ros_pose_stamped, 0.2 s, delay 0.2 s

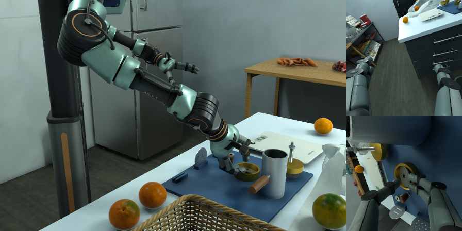R 406 -466 57, 56 32 -76, -66 -38 -65, 15, tips 0 -16 145, 12 16 146, -12 16 146. L 392 301 114, 68 -58 -44, -73 -58 -36, 126, tips 0 75 145, 12 -74 147, -12 -74 147. Base. Camera 91 -1343 510, 14 94 -33, 99 -15 -1
right_pose: {position: {x: 0.4061, y: -0.4655, z: 0.0569}, orientation: {x: -0.813, y: 0.470, z: -0.173, w: 0.299}}
right_gripper: {position: 0.0150}
right_thumb: {thumb_x: 0.0000, thumb_y: -0.0163, thumb_z: 0.1455}
right_index: {index_x: 0.0115, index_y: 0.0160, index_z: 0.1465}
right_middle: {middle_x: -0.0115, middle_y: 0.0157, middle_z: 0.1464}
left_pose: {position: {x: 0.3923, y: 0.3006, z: 0.1140}, orientation: {x: 0.718, y: -0.453, z: 0.522, w: 0.078}}
left_gripper: {position: 0.1261}
left_thumb: {thumb_x: 0.0000, thumb_y: 0.0751, thumb_z: 0.1454}
left_index: {index_x: 0.0115, index_y: -0.0741, index_z: 0.1465}
left_middle: {middle_x: -0.0115, middle_y: -0.0741, middle_z: 0.1465}
base: {forward: 0.0000, left: 0.0000, turn_left: 0.000}

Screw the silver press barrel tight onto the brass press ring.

right_pose: {position: {x: 0.3884, y: -0.4757, z: 0.0733}, orientation: {x: -0.813, y: 0.469, z: -0.173, w: 0.299}}
right_gripper: {position: 0.0602}
right_thumb: {thumb_x: 0.0000, thumb_y: -0.0393, thumb_z: 0.1455}
right_index: {index_x: 0.0115, index_y: 0.0380, index_z: 0.1465}
right_middle: {middle_x: -0.0115, middle_y: 0.0377, middle_z: 0.1464}
base: {forward: 0.0000, left: 0.0001, turn_left: 0.000}
